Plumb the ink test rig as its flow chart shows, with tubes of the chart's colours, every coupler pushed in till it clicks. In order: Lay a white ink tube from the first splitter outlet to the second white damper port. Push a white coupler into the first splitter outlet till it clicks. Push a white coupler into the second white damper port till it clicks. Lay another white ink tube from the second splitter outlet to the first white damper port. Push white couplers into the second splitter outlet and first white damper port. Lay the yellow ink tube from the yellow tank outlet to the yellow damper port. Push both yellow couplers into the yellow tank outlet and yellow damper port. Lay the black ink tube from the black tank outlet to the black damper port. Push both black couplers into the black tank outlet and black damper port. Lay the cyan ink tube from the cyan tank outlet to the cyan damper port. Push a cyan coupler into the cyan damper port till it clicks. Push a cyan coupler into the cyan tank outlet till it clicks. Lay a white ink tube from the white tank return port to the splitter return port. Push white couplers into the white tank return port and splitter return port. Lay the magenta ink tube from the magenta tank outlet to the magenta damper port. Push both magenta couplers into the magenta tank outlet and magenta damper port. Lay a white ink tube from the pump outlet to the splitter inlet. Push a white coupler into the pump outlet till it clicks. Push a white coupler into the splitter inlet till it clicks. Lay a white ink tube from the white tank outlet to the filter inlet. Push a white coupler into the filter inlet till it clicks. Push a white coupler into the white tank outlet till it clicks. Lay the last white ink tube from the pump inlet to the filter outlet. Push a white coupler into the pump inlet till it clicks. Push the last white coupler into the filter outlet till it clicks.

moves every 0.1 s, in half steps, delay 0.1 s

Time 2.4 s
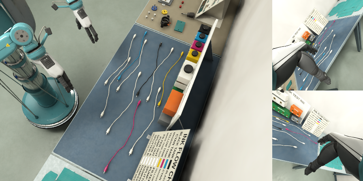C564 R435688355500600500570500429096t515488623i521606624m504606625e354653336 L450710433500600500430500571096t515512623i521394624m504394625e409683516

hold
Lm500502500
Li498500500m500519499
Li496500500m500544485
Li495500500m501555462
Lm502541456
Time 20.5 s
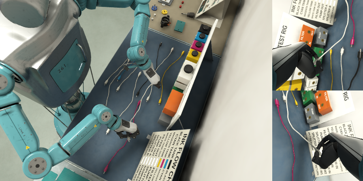C564 R505741308505592461600499510000t518535606i519557608m507544564e424695274 L540741382534592521446501584000t518464605i518443608m507456563e516677463

R498472530500464500500e500474488 L482472487502536500500
R502476531498466500500 L482478487502538498500
R502482529498466500500 L482484485500538498500e499478510
R504488529500464500500 L482486483500536500500e501476508
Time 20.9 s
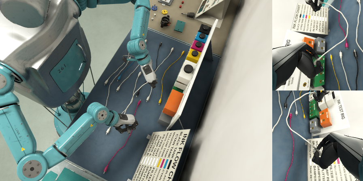C564 R505734314515592463594499535001t518535606i518557608m507545563e424690271 L536734379539591512470501596001t518465606i519443608m507455562e516672467

R506492529500464500500 L486490484500536500500
R508494529500464500500 L488494484500536500500
R508496529500464500500 L486498482500536500500
R508498529500464500500 L486500482500538500500
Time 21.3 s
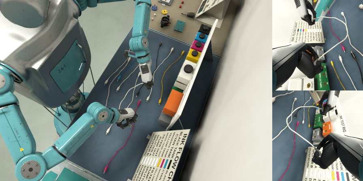C564 R506732321524591468581499559001t518535606i518557608m507545563e424687270 L533732375541591501497501600001t518465606i519443608m507455562e516668469

R508500527498466500500 L486502482502538500500
R510500528498466498500 L488502482502536498500
R510502528500464500500 L489500480500536498500e507470479
R508500527500466500500 L488500482500536500500e508468475
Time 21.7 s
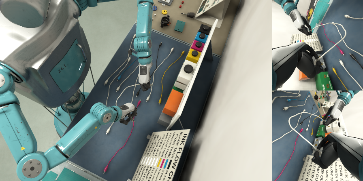C564 R509732327533591474563500577001t518535606i518557608m507545563e427685271 L530732371541591490524500597001t518465606i519443608m507455562e517664466

R507498521500474500500 L490500486500528500500e507472479
R504502515500482500500 L493500491500520500500
R503500507500490500500 L499498494
hold
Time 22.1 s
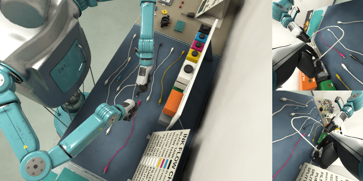C564 R510732332537591481547500588001t518535606i518557608m507545563e430683271 L528732368538591482544500590001t518465606i519443608m507455562e518658462

hold
R500500500 L498500500500500500500
hold
L500500500
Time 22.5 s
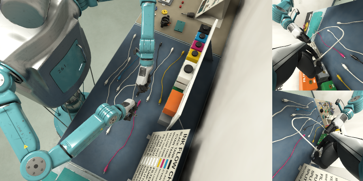C564 R510732332537591481545500589001t518535606i518557608m507545563e430683271 L528732367538591481545500589001t518465606i519443608m507455562e518658462

hold
B500506500
B500516501
B500528501
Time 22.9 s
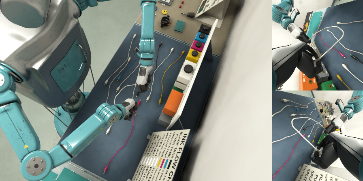C564 R511732333537591481545499589001t518535606i518557608m507545563e430683272 L529732368538591481545500589001t518465606i519443608m507455562e519658462

B501538502
B502547502
Rt501506498 B502555502
B501560503
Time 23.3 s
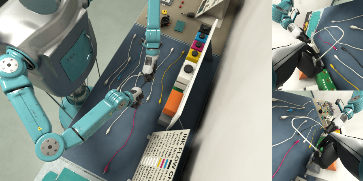C564 R520732350538591482545500589001t518535606i518557608m507545563e438683286 L537732385538591482544500590001t518465606i519443608m507455562e526658477

B501563503
B501565503
B502564503
B502561503
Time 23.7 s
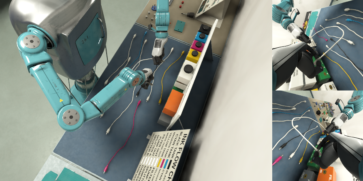C564 R533732376538591482544500590001t518535606i518557608m507545563e452683311 L550732412538591482543500590001t518465606i519443608m507455562e538658503

B501556502
B501549502
B501540502
B501531501
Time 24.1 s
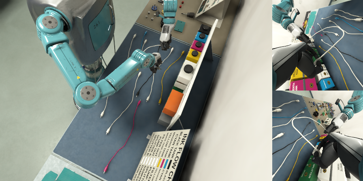C564 R544732399538591482543500590001t518535606i518557608m507545563e464683334 L561732434538591482543500590001t518465606i519443608m507455562e548658526

B501520501
Ri502491494 L498500498 B500509501
hold
hold
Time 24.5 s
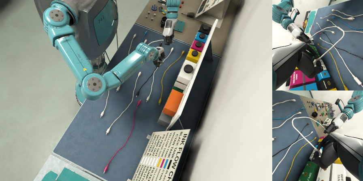C564 R548732406538591482543500590001t518535606i519557607m507545563e469683343 L565732441538591482542500591001t518465606i519443608m507455562e552658535

hold
hold
hold
hold
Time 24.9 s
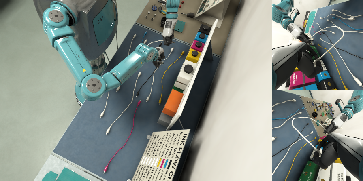C564 R548732405538591482543500590001t518535606i519557607m507545563e469683342 L564732441538591482542500591001t518465606i519443608m507455562e552658535

hold
R508524497 L505514495
R519552495 L510528489
R527574494 L516544484
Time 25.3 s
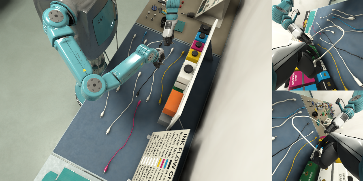C564 R549735405538591482543500590001t518535606i519557607m507545563e469683343 L565734440538591482542500591001t518465606i519443608m507455562e552658534

R533582493 L519552478
R538580487t500508497 L521560477
R541572484t500510496i502489493 L521560477
R547558480t501512494i503487491 L521558479500502500500
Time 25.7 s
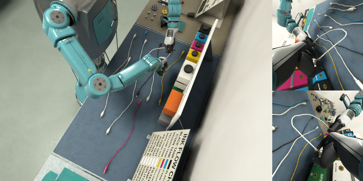C564 R556752403537591482543500590001t518535606i519557607m507545563e472690348 L569745436538591482543500591001t518465606i519443608m507455562e554664528

R550544477t501514493i503486490 L519552480
R546528478t502515492i504484489 L514540484
R537514483t502517491i504483488 L510528489e498518484
R521502491t502515492i504484488 L507514495e499506490
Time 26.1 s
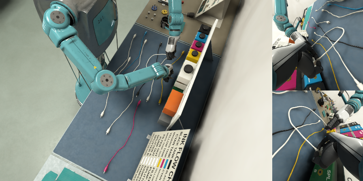C564 R566760398538591482543500590000t518535606i519557607m507545563e477694355 L572755432538591482543500590001t518465606i519443608m507455562e554672521

Rt501511495i503487491m500501499
Rt500506498i502491494
hold
Rt500506498
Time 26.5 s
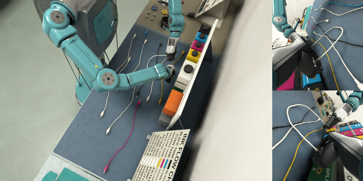C564 R567760397538591482543500590001t518535606i519557607m507546562e479694356 L573756431538591482543500590001t518465606i519443608m507455562e554673519

hold
hold
R504502499
R508502497502500502500
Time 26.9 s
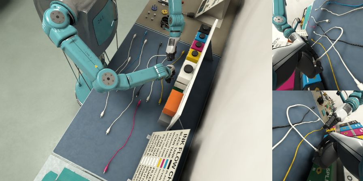C564 R568760397538591482543500590002t517534606i519557607m507546562e479694356 L573756431538591482543500590001t518465606i519443608m507455562e554673519

R508500499
R507500497
R507500497
R507500497
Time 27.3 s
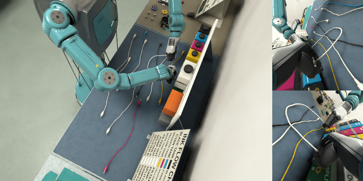C564 R569760397537591483543500590002t518534606i519557607m507546562e480694358 L573756431538591482543500590001t518465606i519443608m507455562e554673519

R505500497t501508496m500499501
Rt501510495i502489493
Rt501512494i503488492
Rt501514493i503486491
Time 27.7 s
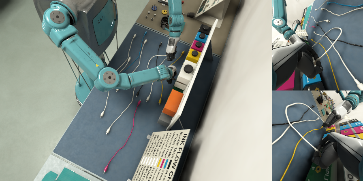C564 R569760397537591483543500590001t518535606i519557607m507545563e480694358 L573756431538591482543500590001t518465606i519443608m507455562e554673519

Rt501516492i504485489
Rt501517491i504483488
hold
hold
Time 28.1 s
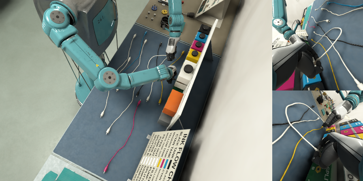C564 R569761397537591483543500590000t518535606i519557607m507545563e480694358 L573756431538591482543500590001t518465606i519443608m507455562e554673519

R507494493
R512488490
R516484484
R517482482
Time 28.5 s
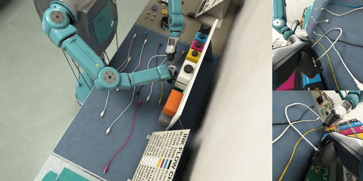C564 R570760396536592483543500590000t519536605i519557607m507545563e481694358 L573756432538591482543500590001t518465606i519443608m507455562e554673519

R517484482
hold
R507492491
R503494494
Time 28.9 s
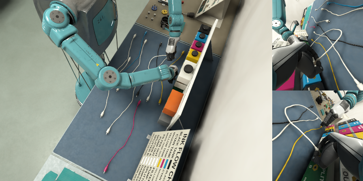C564 R571759396536592483542500591000t520536605i519557607m507545563e481693359 L573756432538591482543500590001t518465606i519443608m507455562e554673519

R503496496e503490494
hold
hold
Ri504482486
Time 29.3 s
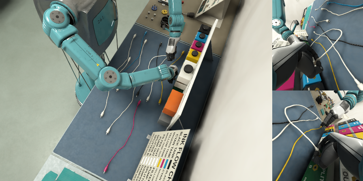C564 R570759396537592483543500590000t519536606i519557608m507545563e481692358 L573756431538591482543500590001t518465606i519443608m507455562e554673519

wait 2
R505498497t499508497i502490494
R502500498t499500500i500499500
R498500500495502493500t500499500i499501500
R490502503492502487500t500499500i499502500
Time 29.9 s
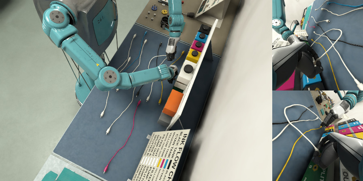C564 R570759396537591483543500590002t519534606i519558608m507545563e481692358 L573756431538591482543500590001t518465606i519443608m507455562e554673519

R485502506492500485500t500498500i499502499
R480502509494500487500t500497500i500502500
R487500508497500492500t500497500i500502500
R495500503t500499500i500503500m500499504
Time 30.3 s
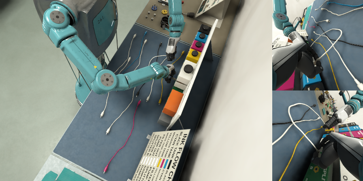C564 R568759397546586477544500590006t519532606i518560608m507545563e478693354 L573756431538591482543500590001t518465606i519443608m507455562e554673519

Rt499500500m500499506 L500500500
Rm500500506
Rm500500506
Rt499500500m500500505
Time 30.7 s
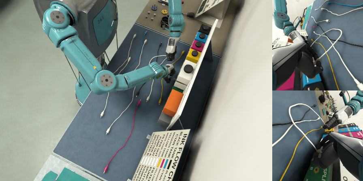C564 R568759397546586478544500590007t518531606i518563608m507544569e477693354 L573756431538591482543500590001t518465606i519443608m507455562e554673519

Rm500500504
hold
Rt500503500i500498500
Rt500505500i500495500m500500501
hold
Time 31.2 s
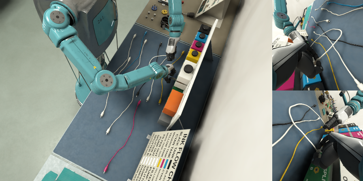C564 R568759397546586478544500590007t518532606i518563608m507544574e477693354 L573756431538591482543500590001t518465606i519443608m507455562e554673519

Ri501495500
Rt500497500i501495500
Rt500496500i501495500
Rt500498500i499500500
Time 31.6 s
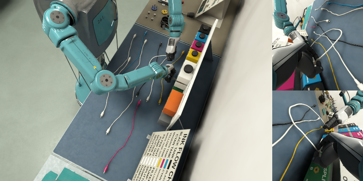C564 R568759397546586478544500590000t518535606i519557608m507544574e477693354 L573756431538591482543500590001t518465606i519443608m507455562e554673519

Rt500506497i500496497m500500498
Rt501513494i502490494m500500497
Rt502516492i503487492m500500497
Ri503487492m500500497
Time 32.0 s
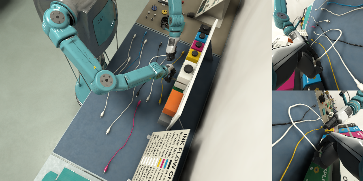C564 R568759397546586478544500590000t518536605i519554607m507544573e477693354 L573756431538591482543500590001t518465606i519443608m507455562e554673519

R502498500t502513494i502488493m500500497
R504494499t501509496i502492495m500500497
R507494495t501507497i501494497m500500497
R510496489t501508496i502492495m500500497
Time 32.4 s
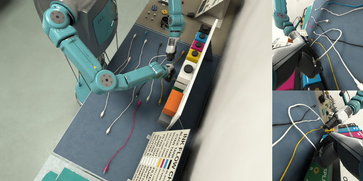C564 R568758397546586478544500590000t518536606i519554608m507544569e477693354 L573756431538591482543500590001t518465606i519443608m507455562e554673519

R512496488t501510495i501490494m500500497
R514496486t500511495i501489494m500500497
Rt500513494i500488493m500500497
Rt500514493i501487492m500501498
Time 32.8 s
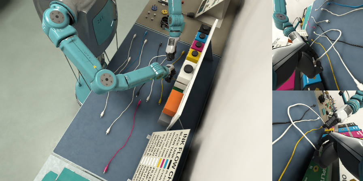C564 R568758397546586478543500590000t520537605i521554607m507544565e477693354 L573756432538591482543500590001t518465606i519443608m507455562e554673519

R514496488t501515492i502486491
R514496486m500501499
hold
hold
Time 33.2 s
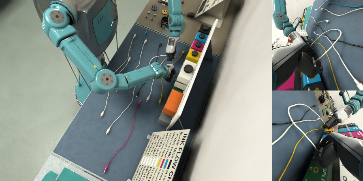C564 R568758397546586478543500590000t519537605i519554607m507545563e478693354 L573756432538591482543500590001t518465606i519443608m507455562e554673519

R517496480
R519496478
R522494475
R520494477
hold
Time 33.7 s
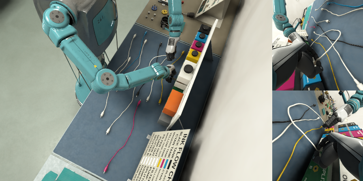C564 R569758396546586479543500590000t519537605i519554607m507545563e478693355 L573756432538591482543500590001t518465606i519443608m507455562e554673519

hold
R514496484
R510496489
R508496489
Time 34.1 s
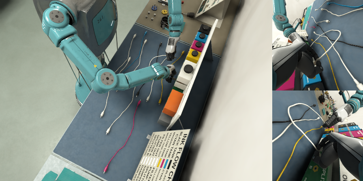C564 R569758396546586478543500590000t519537605i519554607m507545563e478693355 L573756432538591482543500590001t518465606i519443608m507455562e554673519

hold
hold
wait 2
R507498493e502492498
R503498496
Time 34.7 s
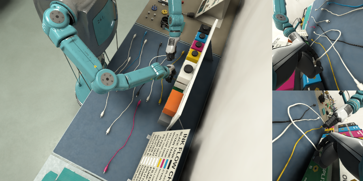C564 R569758396546586478543500590000t519537605i519555607m507545563e478693355 L573756432538591482543500590001t518465606i519443608m507455562e554673519

R500500498
R498500500
R496500501
Rt501513493i503487492
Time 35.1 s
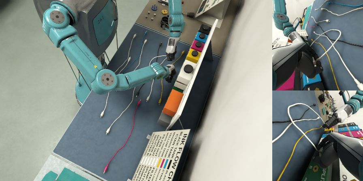C564 R569758396547586478543500590000t518537605i519555608m507545563e478692354 L573756431538591482543500590001t518465606i519443608m507455562e554673519

Rt501509496i502490495
Rt501507497i502492496
Rt501506497i501493496
Rt501503498i500497497m500499502
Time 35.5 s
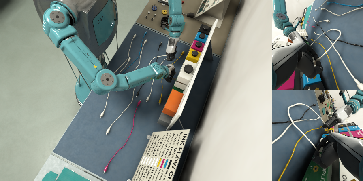C564 R568758397546586478544500590000t517537606i520554608m507545563e478692354 L573756431538591482543500590001t518465606i519443608m507455562e554673519

R496500501t500497500i499504499m500498507
R490496503t500493502i499510500m500499507
R482492501t500492501i498510500m500500506 L498500498
R473486488502500502500i499507500m499500506 L496502483
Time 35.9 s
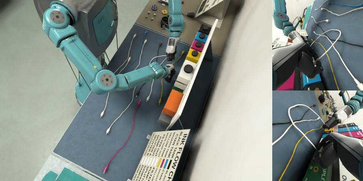C564 R567758397546586478544500590002t517534606i519559608m507543568e477692353 L573756431538591482543500590001t518465606i519443608m507455562e554673519

R465484475503500505500 L495506467
R461480464503500507500m500500503 L491510448
R457478462503500508500 L489512436
R456478466503500508500t500501500i500499500 L490510430
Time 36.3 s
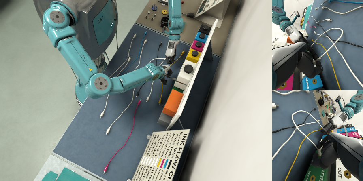C564 R560755393544587479544500590011t517528607i518566608m506543574e471690347 L572758425538591482543500590001t518465606i519443608m507455562e554674513

R460482468503500507500 L497510435
R469486475503500507500 L513508453
R478490483503500505500 L524506473
R489494492 L518504488t502490495i501510495
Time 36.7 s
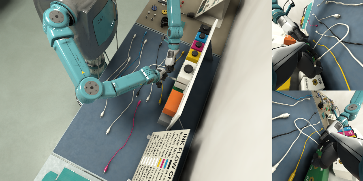C564 R552751386539590481544500590010t517529607i518565608m506543574e464686341 L571760412538591482543500590001t518465606i519443608m507455562e552679502

L507502497t502488493i502511493
Lt502489494i502511494
Lt501492496i500508495
hold
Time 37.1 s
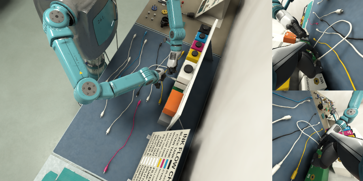C564 R550750385539590482544500590010t517529607i518565608m506543574e463685340 L574760411538591482543500590000t518464605i523443608m507455562e552681500

hold
hold
L504498501500494500500e503482492
L508496501500488500500e506470489
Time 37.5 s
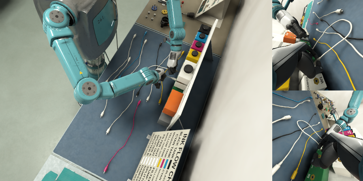C564 R550750385539590482544500590010t517529607i518565608m506543574e463685340 L574760411538591482543500590001t518465605i518443608m507455562e552681500

L508494501500484500500e504472488
L506496501500486500500
L506496499500492500500
L507500497500496500500
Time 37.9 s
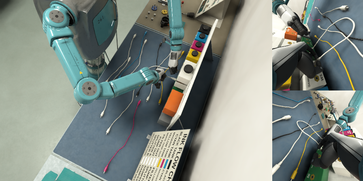C564 R551750385539590482544500590010t517529607i518565608m506543574e463685340 L575759411540591486534500594001t518465605i518443608m507455562e552676498

L507500497
L508500499
Lt501490495i502510495
Lt501488494i502511494
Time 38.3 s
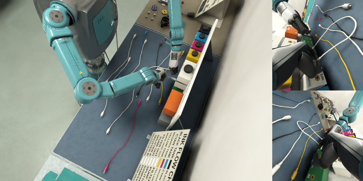C564 R550750385539590482544500590010t517529607i518565608m506543574e463685340 L576759411540591486533500594001t519465605i518443608m507455562e552676497

L506498499t501486493i503513492
Lt501485492i503515491
Lt502483490i504516489
Lt502482490i504517489
